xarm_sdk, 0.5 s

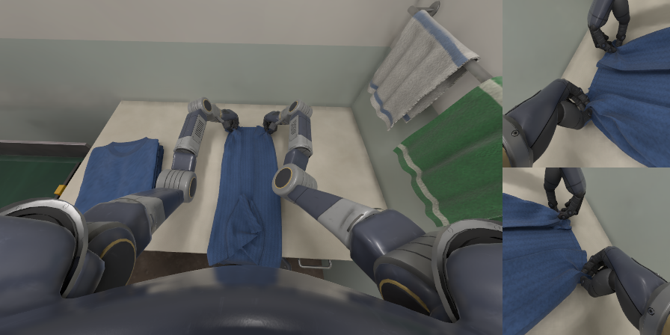R 669 -59 817, 3 3 -100, 76 65 4, 0, tips 16 43 121, 21 58 124, 4 59 124, -12 58 122, -27 59 109. L 669 126 818, 4 -2 -100, -77 64 -4, 0, tips 16 -44 121, 21 -58 124, 4 -58 123, -12 -58 122, -28 -59 109. Base. Head 3 60. Camera 101 4 1447, 49 2 -87, 5 -100 0
right.set_servo_cartesian([668.9, -59.2, 816.6, 177.8, -0.1, 130.2])
right.set_gripper_position(0)
right.move_thumb(16.1, 43.4, 121.0)
right.move_index(20.8, 58.1, 124.2)
right.move_middle(3.9, 58.8, 123.7)
right.move_ring(-12.2, 58.1, 122.1)
right.move_little(-27.4, 59.2, 108.9)
left.set_servo_cartesian([669.1, 126.3, 818.0, -177.7, 0.4, -129.5])
left.set_gripper_position(0)
left.move_thumb(15.9, -43.8, 121.0)
left.move_index(21.0, -58.5, 124.1)
left.move_middle(4.1, -58.1, 123.4)
left.move_ring(-12.5, -57.5, 121.8)
left.move_little(-27.9, -59.0, 109.3)
base.move(0.0, 0.0, 0.0)
head.move(2.8, 60.1)

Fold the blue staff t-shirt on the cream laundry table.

right.set_servo_cartesian([667.3, -56.8, 814.8, 177.9, -0.2, 130.3])
right.move_thumb(18.1, 62.4, 112.1)
right.move_index(19.8, 45.1, 119.2)
right.move_middle(3.9, 52.8, 121.7)
right.move_ring(-12.2, 55.1, 121.1)
right.move_little(-27.8, 56.9, 108.9)
left.set_servo_cartesian([666.3, 124.7, 815.4, -178.0, 0.2, -129.6])
left.move_thumb(18.0, -63.2, 112.1)
left.move_index(20.0, -45.5, 119.1)
left.move_middle(4.0, -51.9, 121.6)
left.move_ring(-12.5, -55.5, 121.8)
left.move_little(-27.9, -57.0, 109.3)
base.move(0.0, -0.1, 0.0)
